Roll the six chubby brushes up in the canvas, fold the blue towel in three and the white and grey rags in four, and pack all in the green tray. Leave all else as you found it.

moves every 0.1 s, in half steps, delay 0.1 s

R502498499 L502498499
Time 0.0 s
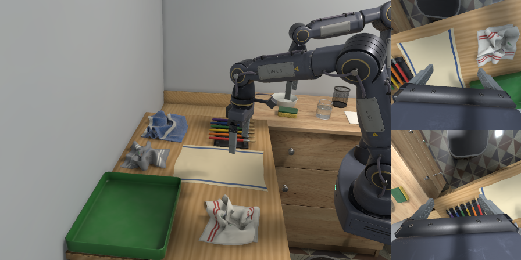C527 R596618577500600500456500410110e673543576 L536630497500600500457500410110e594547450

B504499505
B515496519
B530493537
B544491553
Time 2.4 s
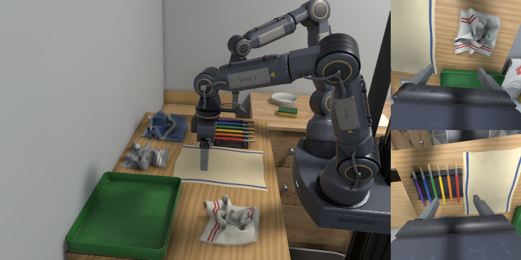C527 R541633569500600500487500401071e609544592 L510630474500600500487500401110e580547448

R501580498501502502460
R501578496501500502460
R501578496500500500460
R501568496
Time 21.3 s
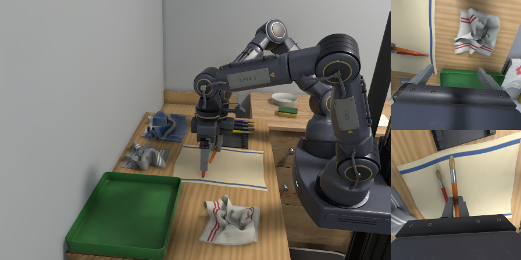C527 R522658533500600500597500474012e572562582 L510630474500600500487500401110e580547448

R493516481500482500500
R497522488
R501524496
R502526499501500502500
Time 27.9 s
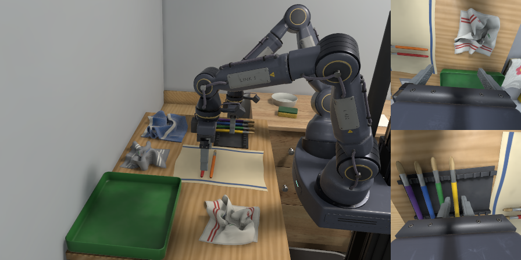C527 R542665585500600500486500401027e596551597 L510630474500600500487500401110e580547448

hold
R502500499
hold
hold
R502498499500500500495
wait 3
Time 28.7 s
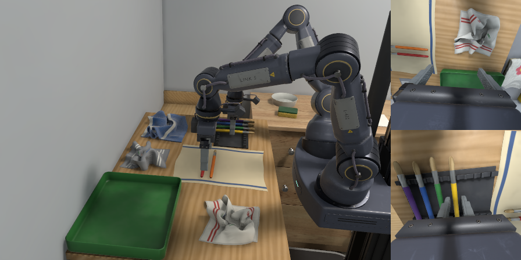C527 R543666585500600500486500401027e596551597 L510630474500600500487500401110e580547448

R500498500500500500495
hold
R502500499500500500495
hold
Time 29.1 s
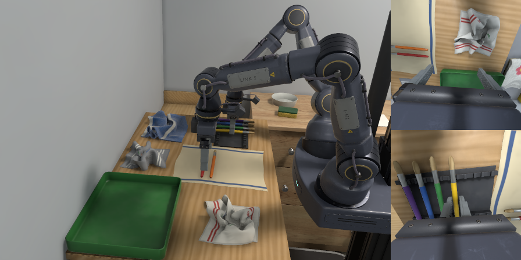C527 R542666585500600500486500401012e596551597 L510630474500600500487500401110e580547448

R502500499500500500497
hold
R502500499500500500497
R502500499500500500497
R502500499500500500497
R502500499500500500497
R502500499500500500497
R502500499500500500497
R502500499500500500497
R502496499500500500497
R502492499500500500497
R502484499500500500497
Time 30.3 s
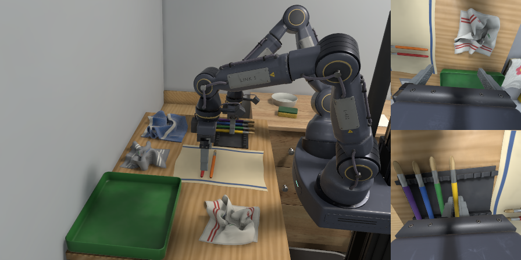C527 R542665585500600500486500401012e596551597 L510630474500600500487500401110e580547448

R502474499500500500497
R499466496500498500497
R497462490500496500497
R495470481500488500497
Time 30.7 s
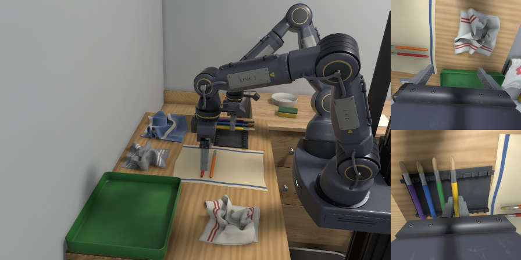C527 R542660585500600500487500401012e600549597 L510630474500600500487500401110e580547448

R488482472500476500497
R484492463500466500497
R482498457500464500497
R484500455500464500497
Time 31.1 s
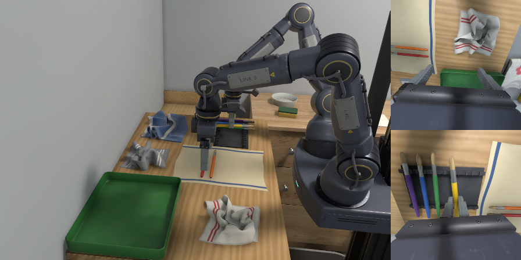C527 R539657579500600500505500400012e597549595 L510630474500600500487500401110e580547448

R482500457500466500497
R482500457501464502497e473512499
R482500457501464502497e472514497
R482500455498464501505
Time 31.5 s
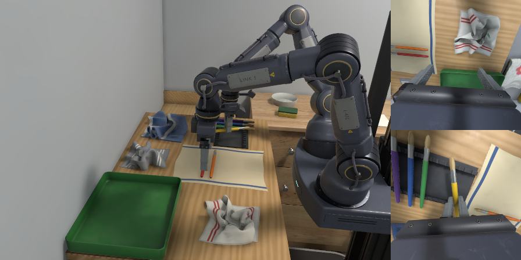C527 R535657569500600500531501405012e592552595 L510630474500600500487500401110e580547448

R482500457498466501500
R482500457500466500500
R484500457500466500500
R482498455500466500500
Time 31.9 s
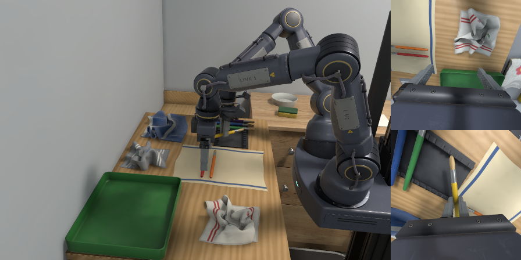C527 R531657562500600500551500414012e587554593 L510630474500600500487500401110e580547448

R482500457500466500500
R482500457501464502500
R482500457501464502500
R482500457500466500500
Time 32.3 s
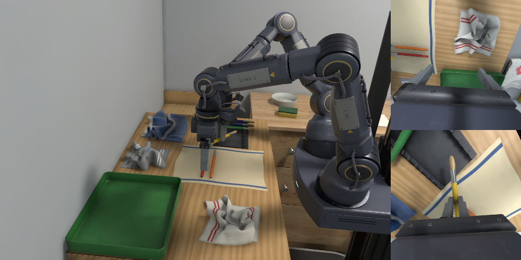C527 R527657551500600500573500432012e580557589 L510630474500600500487500401110e580547448

R482498455498466501500
R482500457498466501500
R482500457500464500500
R483500459500466500500
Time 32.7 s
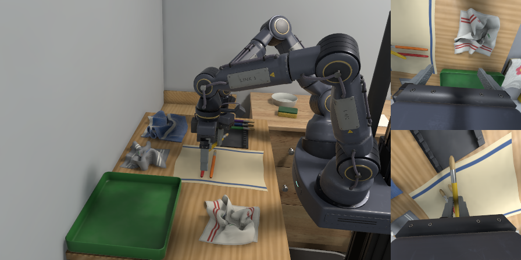C527 R523657543500600500587500450012e576560586 L510630474500600500487500401110e580547448

R484498457501466502500
R483502459501464502500
R486506462500464500500
R488512472500472500500
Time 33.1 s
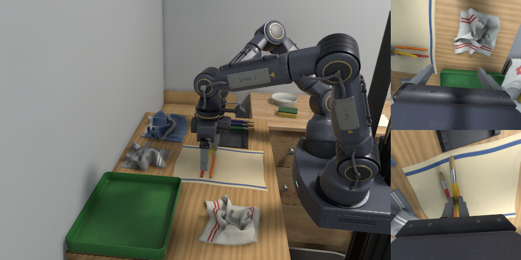C527 R518658533500600500597500477012e569565581 L510630474500600500487500401110e580547448

R493518481
R497524490
R499524498498500501500
R502524499
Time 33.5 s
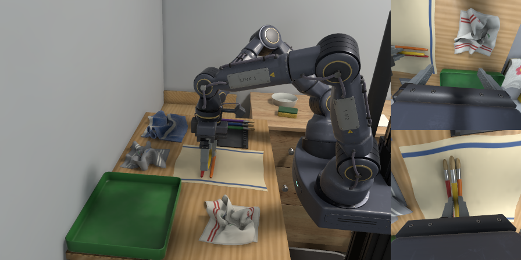C527 R516661530500600500599500486012e566567579 L510630474500600500487500401110e580547448

R502522501500500500500
R502516501
R502510501
R502506501
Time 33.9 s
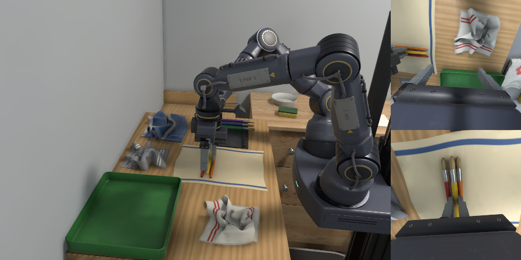C527 R516666530500600500599500486012e564569579 L510630474500600500487500401110e580547448

hold
hold
hold
R500498500
hold
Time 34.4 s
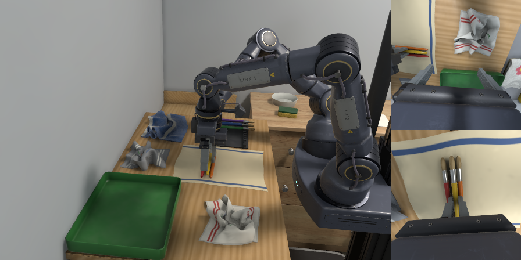C527 R517667530500600500599500486012e564570579 L510630474500600500487500401110e580547448

R500498500
R498498501
hold
hold
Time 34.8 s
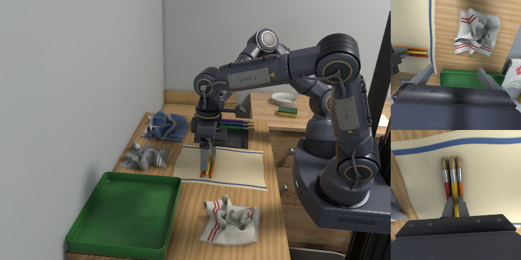C527 R516667530500600500599500486012e564570579 L510630474500600500487500401110e580547448

hold
R502500501500500500510
R502500501500500500505
hold
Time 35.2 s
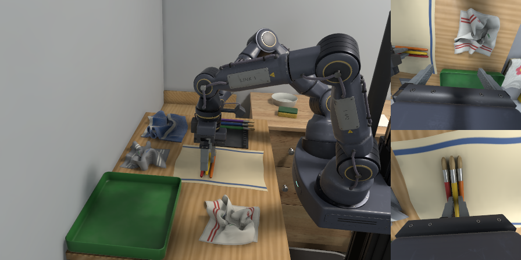C527 R516667530500600500599500486012e564570579 L510630474500600500487500401110e580547448

hold
hold
hold
hold
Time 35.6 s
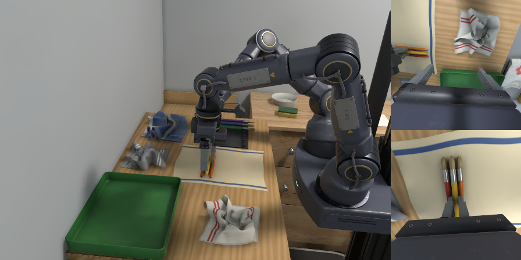C527 R516667530500600500599500486012e564570579 L510630474500600500487500401110e580547448

hold
hold
hold
hold
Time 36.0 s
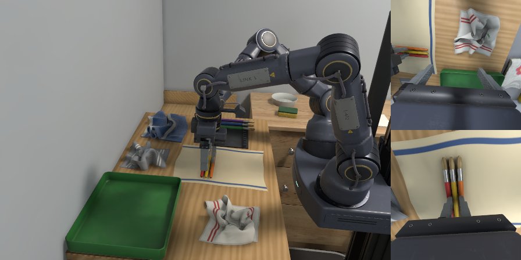C527 R516667530500600500599500486017e564570579 L510630474500600500487500401110e580547448

hold
R502494499500500500510
R502488499
R502478499
R502470501
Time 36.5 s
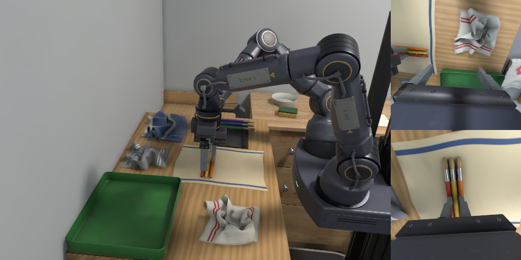C527 R516666530500600500599500486017e564570579 L510630474500600500487500401110e580547448

R506462507500502500500
R509462516500508500500
R514474529500520500500
R517486541500530500500
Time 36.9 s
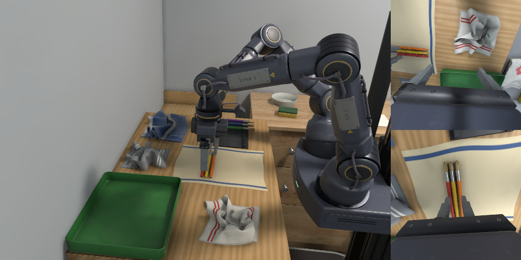C527 R517658533500600500598500479027e569565581 L510630474500600500487500401110e580547448

R521494548500534500500
R524496549500536500500
R524498551500536500500e527484530
R522498552500536500500
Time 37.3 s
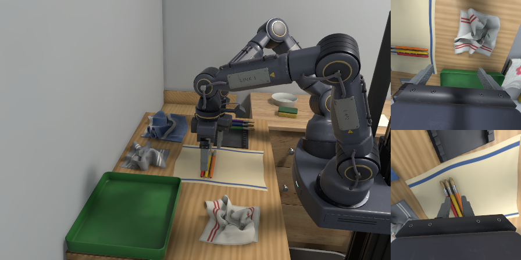C527 R522657543500600500589500455027e575561586 L510630474500600500487500401110e580547448

R523498554500536500500
R524498551500534500500
R524498551500536500500
R524498551500536500500
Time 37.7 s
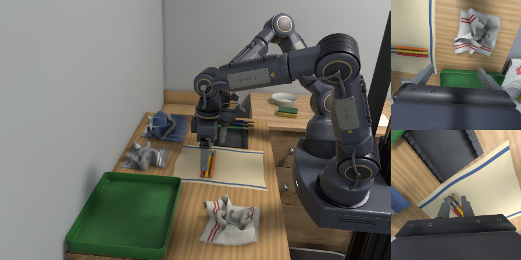C527 R526657553500600500577500436027e580558590 L510630474500600500487500401110e580547448

R522496552500536500500
R524496551500536500500
R524498551500536500500
R524498551500536500500
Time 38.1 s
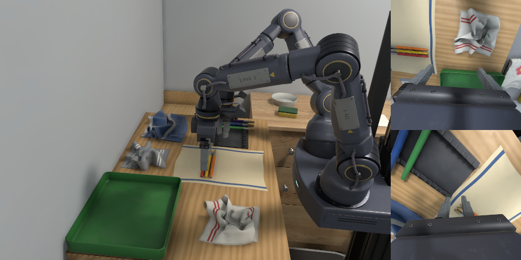C527 R531657563500600500558500418027e587554594 L510630474500600500487500401110e580547448

R522498552500536500500
R524498549500534500500
R524498551502536499500
R522498550502534499500
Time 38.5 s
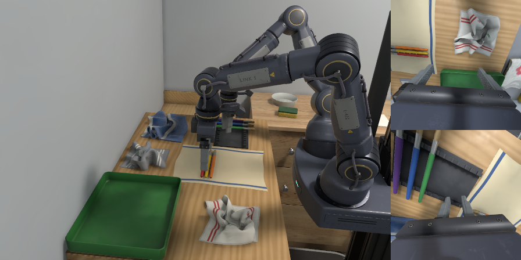C527 R535657574500600500535500406027e594552596 L510630474500600500487500401110e580547448

R522498552500536500500
R524498549500536500500
R524496549500534500500
R522498550500534500500
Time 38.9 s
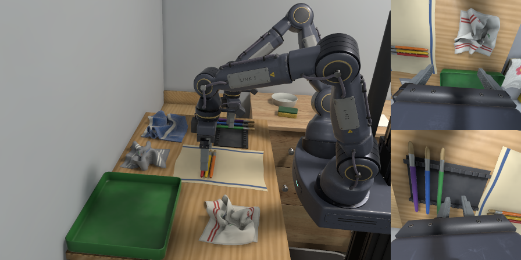C527 R540657584500600500509500400027e599550598 L510630475500600500487500401110e580547448

R520504544500534500500
R518512537500530500500
R513522524500518500500
R508530512
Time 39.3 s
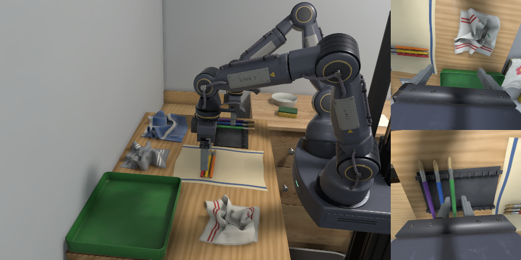C527 R544659593500600500486500401027e603549600 L510630475500600500487500401110e580547448

R504530505
R502528501
R502518499
R501510498
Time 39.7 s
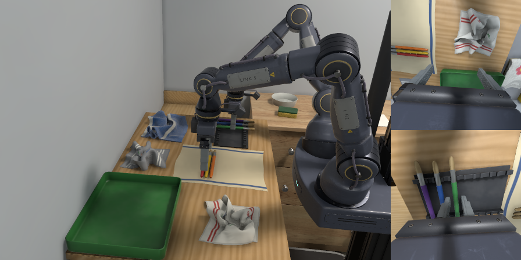C527 R544665594500600500486500401027e600551600 L510630475500600500487500401110e580547448

R501504498
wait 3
R502498499500500500495
hold
hold
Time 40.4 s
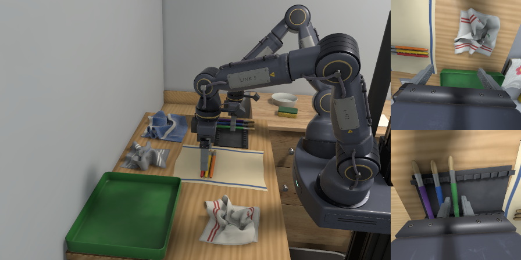C527 R544666594500600500486500401027e599551601 L510630475500600500487500401110e580547448

hold
R500498500500500500495
hold
R502500499500500500495
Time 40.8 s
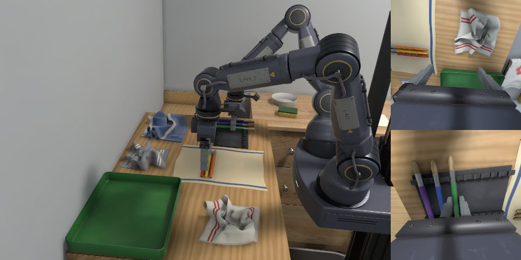C527 R544666594500600500486500401017e599551601 L510630475500600500487500401110e580547448

hold
R504500499500500500497
hold
R502500499500500500497
R502500499500500500497
R502500499500500500497
R502500499500500500497
R502500499500500500497
R502500499500500500497
R502500499500500500497
R502496499500500500497
R502492499500500500497
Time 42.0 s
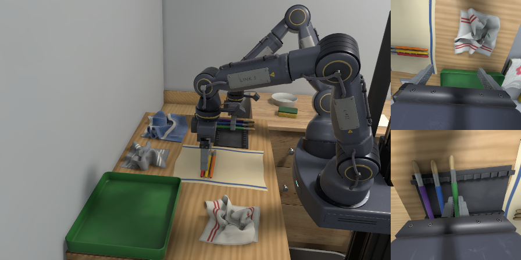C527 R544666594500600500486500401012e599551601 L510630474500600500487500401110e580547448

R500484500500500500497
R502474499500500500497
R501466496500498500497
R497462490500496500497
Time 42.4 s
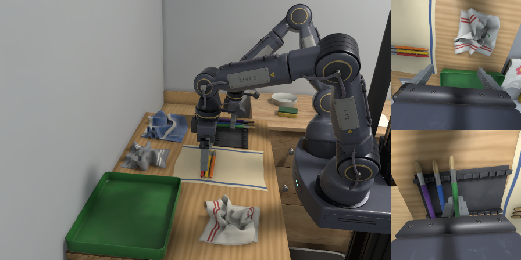C527 R544662594500600500486500401012e602550600 L510630475500600500487500401110e580547448

R490470480500488500497
R485480467501476502497
R482492455500466500497
R480498449500464500497
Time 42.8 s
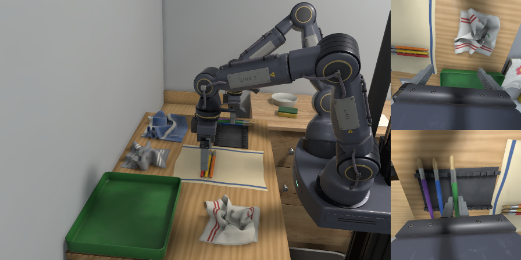C527 R542657590500600500495500400012e603549599 L510630475500600500487500401110e580547448

R480500449500466500505
R481500451500466500500
R481500451500466500500
R478500450501466502500
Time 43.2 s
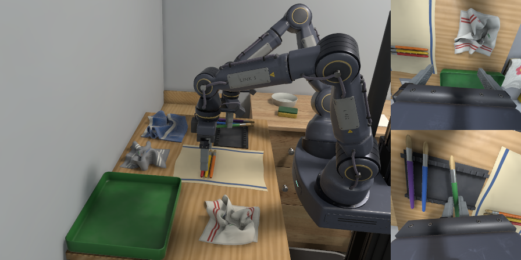C527 R537657579501600500524500403012e595551597 L510630474500600500487500401110e580547448

R478500448501464502500
R478500450500464500500
R478498450498464501500e467518494
R480500449498464501500e467518494
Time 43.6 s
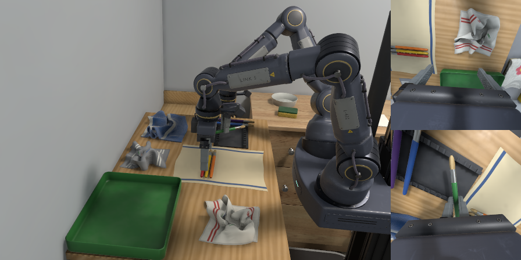C527 R532657569500600500545500411012e591552595 L510630474500600500487500401110e580547448

R481500451500466500500
R480500449500466500500
R478500450500466500500
R478500450501466502500
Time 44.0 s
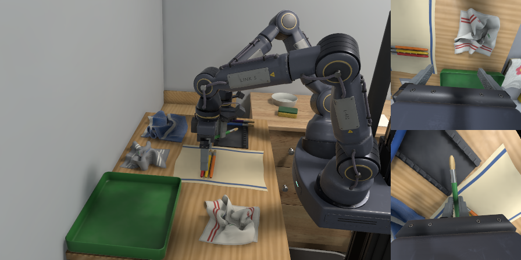C527 R528657559500600500566500425012e584556593 L510630474500600500487500401110e580547448

R478500450501464502500
R478498450500464500500
R481500451500466500500
R481500451498466501500
